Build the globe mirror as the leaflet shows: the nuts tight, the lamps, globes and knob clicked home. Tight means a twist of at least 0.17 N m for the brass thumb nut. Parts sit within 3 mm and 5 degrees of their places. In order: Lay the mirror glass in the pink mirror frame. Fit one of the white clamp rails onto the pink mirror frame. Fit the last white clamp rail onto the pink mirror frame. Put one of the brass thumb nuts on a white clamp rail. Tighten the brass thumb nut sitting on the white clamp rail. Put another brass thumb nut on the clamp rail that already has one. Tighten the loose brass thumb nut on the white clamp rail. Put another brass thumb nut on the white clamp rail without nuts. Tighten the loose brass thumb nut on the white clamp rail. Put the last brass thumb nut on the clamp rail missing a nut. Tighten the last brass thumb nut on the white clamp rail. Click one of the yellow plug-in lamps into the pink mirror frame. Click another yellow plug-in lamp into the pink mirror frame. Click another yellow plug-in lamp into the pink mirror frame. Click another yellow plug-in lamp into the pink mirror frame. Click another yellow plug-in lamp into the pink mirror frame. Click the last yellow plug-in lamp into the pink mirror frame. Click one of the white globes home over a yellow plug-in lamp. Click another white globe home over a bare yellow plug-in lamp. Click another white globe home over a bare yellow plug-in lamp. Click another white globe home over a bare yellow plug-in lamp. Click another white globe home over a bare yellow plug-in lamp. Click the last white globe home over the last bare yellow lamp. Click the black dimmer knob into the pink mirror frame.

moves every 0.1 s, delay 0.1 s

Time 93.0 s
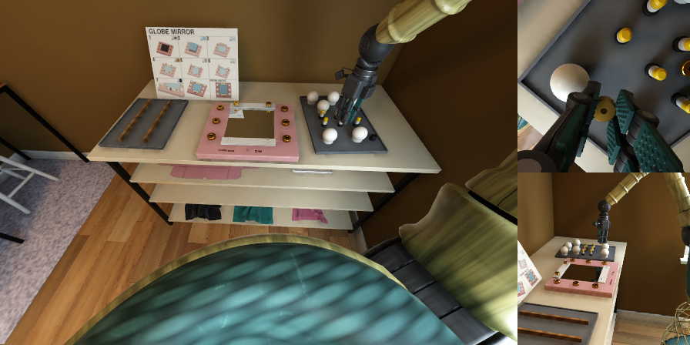C551 R575602398501600500584499554019e596464311 E481552

R448500490500476501500e497501506
R448499490500476500500e497502507
R449499489500475500500e495502509
R449500489500475501500e493503510
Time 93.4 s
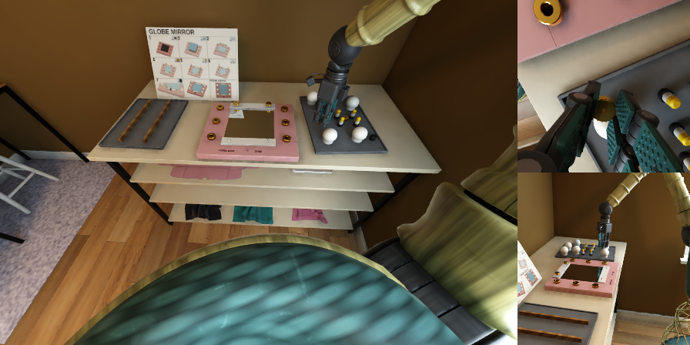C551 R552602393501600501559499581019e593464313 E481552

R449500490500476501500e492503512
R449499490500476501500
R448499490499475501500
R449500489499475500500
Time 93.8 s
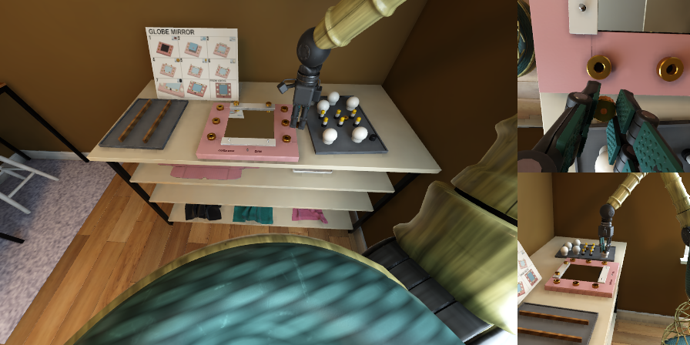C551 R530602389500600501525499597019e588464318 E481552

R449501490500476501500
R452506490500480501500
R458511492500484501500
R469516495500490501500e482508519
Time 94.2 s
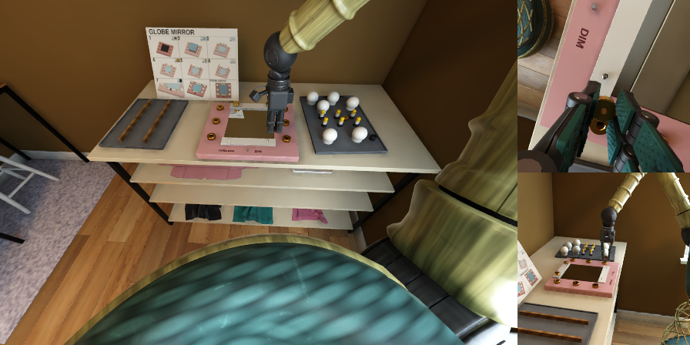C551 R509604384501600500492500600019e579466325 E481552

R481518497e485508516
R492512498
hold
R500500499
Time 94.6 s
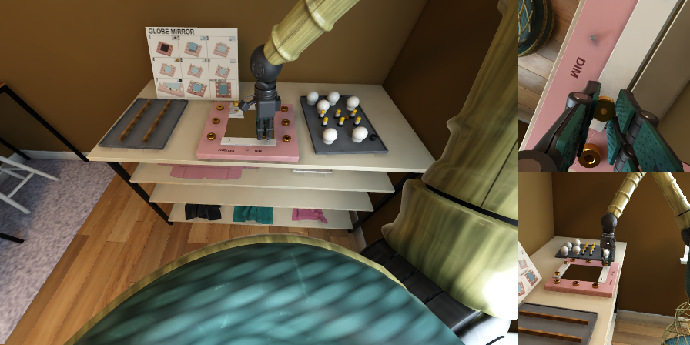C551 R502610383500600500486500599019e572468331 E481552

hold
hold
hold
R507501501
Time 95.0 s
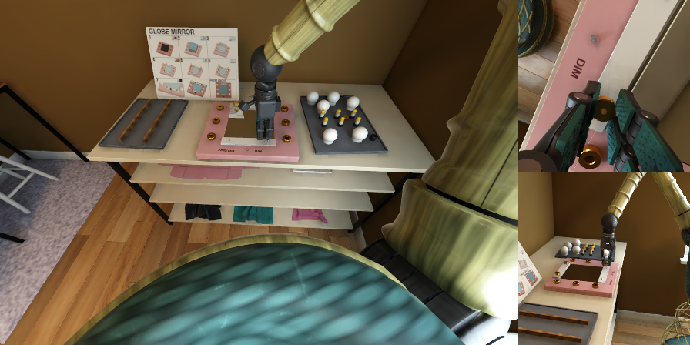C551 R502610383500600500486500599019e572468331 E481552

R513503501
R512503501
R507501501
R502502501
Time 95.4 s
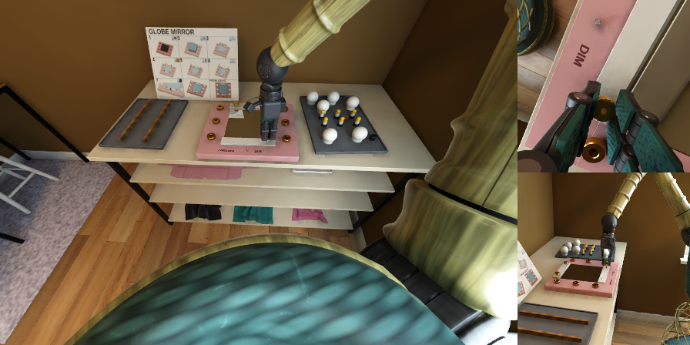C551 R507611384499600500487500599019e576469331 E481552

R500504500500503499500
R499505500500523500500
R499504500500544500500
R499503499500553500500
